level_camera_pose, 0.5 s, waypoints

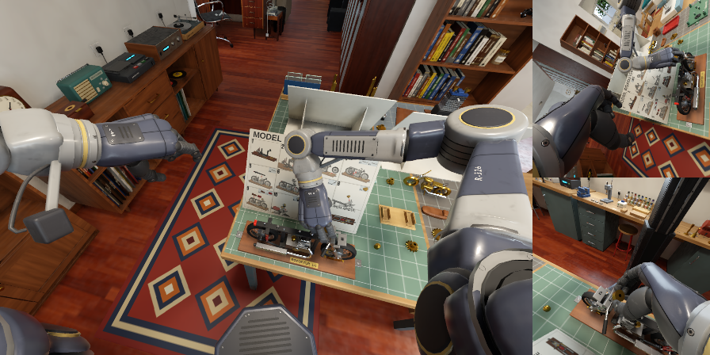R 168 514 233, 40 91 -9, -13 -4 -99, 17, tips 15 31 124, 24 63 126, 6 63 125, -10 40 63, -21 40 56. L -161 294 254, 5 93 37, -86 23 -46, 38, tips 15 -11 124, 15 -83 125, 6 -44 74, -10 -40 66, -22 -39 59. Base. Head -5 52. Camera 704, 1 79 62, 100 -1 0
R542629308540591491487496401017t500500500i500500500m500500500r500500500l500500500 L460573313505593537414523454038t500500500i500500500m500500500r500500500l500500500 B500500500 E500500

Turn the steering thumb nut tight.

R542628308542590490429526434002t503515495i498490497m500495498r500501495l500501496
